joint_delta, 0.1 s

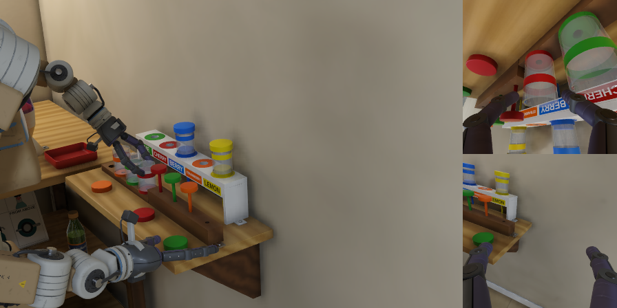R joints -37 5 -7 107 -7 8 78, 329 -196 113, 94 26 -21, 29 -94 16, 126, tips 0 -74 146, 0 74 147. L joints 42 48 -61 80 -38 -7 -36, 490 266 88, 45 -46 -76, 71 70 0, 59, tips 0 38 146, 0 -37 147. Torso joints 619. Base. Camera -221 -1208 741, 52 78 -36, 82 -57 -4

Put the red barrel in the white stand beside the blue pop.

L500500500501500499501491t500495500i500505500 B500500500
